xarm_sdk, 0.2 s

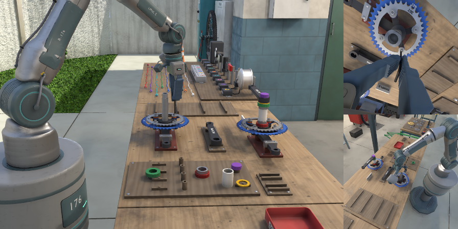R 350 465 134, 6 3 -100, -54 84 0, 4. Base. Camera 680 -838 513, -24 92 -32, 97 26 0
arm.set_servo_cartesian([350.5, 464.9, 133.9, -179.7, 3.9, -147.5])
arm.set_gripper_position(35)
base.move(0.0, 0.0, 0.0)

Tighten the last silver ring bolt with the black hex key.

arm.set_servo_cartesian([349.2, 463.2, 129.4, -180.2, 3.6, -155.5])
arm.set_gripper_position(0)
